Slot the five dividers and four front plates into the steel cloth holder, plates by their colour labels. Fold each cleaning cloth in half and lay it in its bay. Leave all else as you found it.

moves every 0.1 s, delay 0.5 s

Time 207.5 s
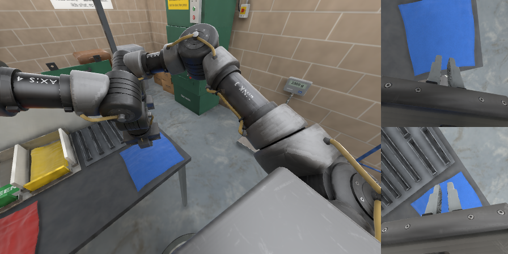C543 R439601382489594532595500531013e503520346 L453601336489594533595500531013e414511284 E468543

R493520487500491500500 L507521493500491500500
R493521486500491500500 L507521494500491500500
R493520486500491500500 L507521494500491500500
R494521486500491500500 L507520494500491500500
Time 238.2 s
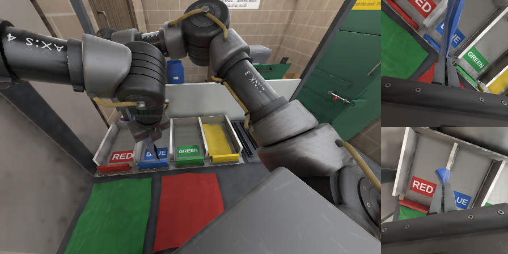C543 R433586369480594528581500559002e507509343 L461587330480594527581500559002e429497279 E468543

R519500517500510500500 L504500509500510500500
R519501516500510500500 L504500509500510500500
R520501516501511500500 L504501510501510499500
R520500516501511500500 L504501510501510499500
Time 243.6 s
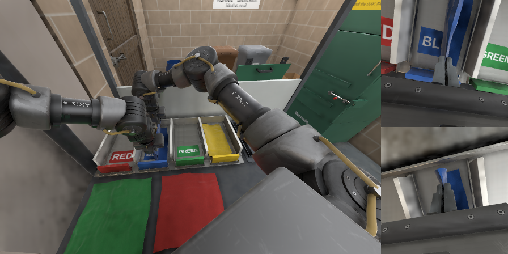C543 R449621392497594534600500510002e505534352 L454621344497594534600500509002e415522289 E468543

R491510499 L492510499
R491510499 L492510499
R491509500 L491510499
R491510499 L490510498
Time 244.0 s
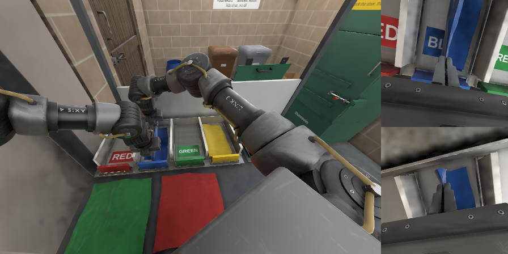C543 R445625392497594534600500509002e500537350 L450625344497594534600500509002e411526289 E468543

R491510499 L491510498
R491510499 L492509499
R492509499 L492509499
R493509499 L492509498
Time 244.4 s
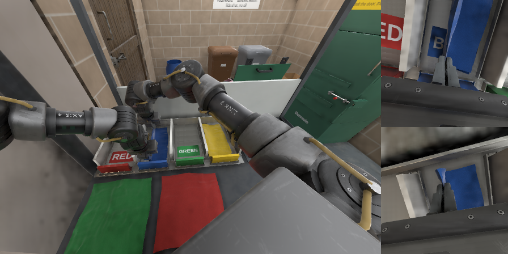C543 R441629392497594534600500510002e496541347 L446629344497594534600500509002e408529289 E468543

R494506500 L494507499
R496505500 L496504499
hold
hold
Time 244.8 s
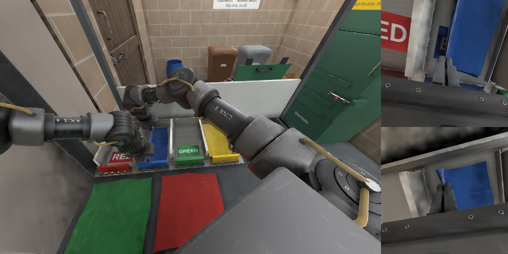C543 R438633391497594534600500509002e492546345 L442633343497594534600500509002e405532289 E468543

hold
hold
R500500500500500500511 L500500500500500500512
hold
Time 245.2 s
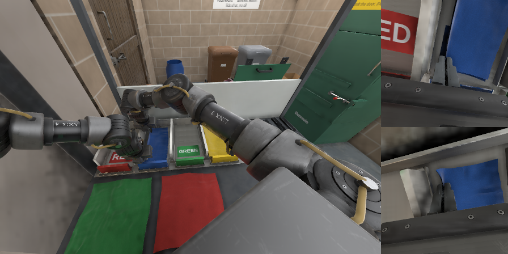C543 R435636391497594534600500510002e489548343 L440636343497594534600500509002e403534289 E468543

hold
hold
hold
hold
R500496500 L500497500
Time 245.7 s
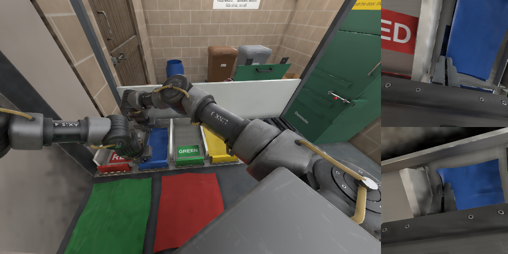C543 R435636391497594534600500510002e489548343 L440636343497594534600500509002e403534289 E468543

R500493500 L501493500
R501488500 L501488500
R502485499 L501485500
R502480500 L502481499
R503477500 L504477500e504481496
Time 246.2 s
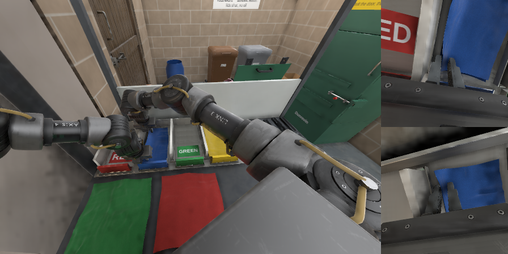C543 R435636391497594534600500510013e489548343 L440636343497594534600500509014e403534288 E468543

R506476500 L506475501e505480496
R508475500 L508476500e506483497
R509475500 L509476499e507483497
R511477499 L510476499e508483497
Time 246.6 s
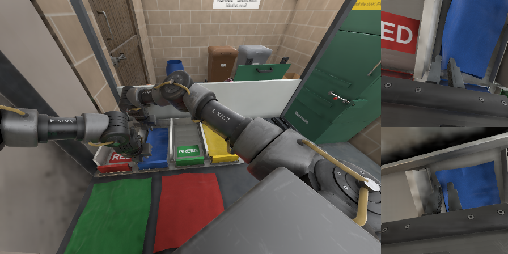C543 R436631391497594534600500510013e491543344 L440631343497594534600500509014e403529287 E468543

R512478496e515477505 L512478496e508483496
R514480493 L514480493
R516482490 L516481491
R517482489 L516482490
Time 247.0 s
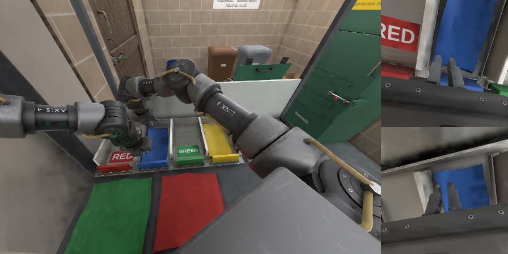C543 R438620391496594535600500510013e495535346 L443620343497594534600500509014e406521286 E468543

R516483489 L516484489
R515485490 L516485490
R513486491 L514486491
R511489493 L511488493
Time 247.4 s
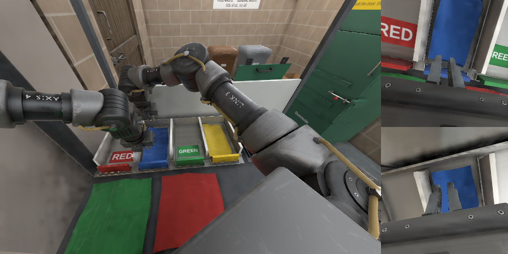C543 R444611389496594535600500510013e503526348 L448611341497594534600500509014e409514284 E468543

R508492495 L508492495
R505495496 L505495496
R503497498 L502497498
hold
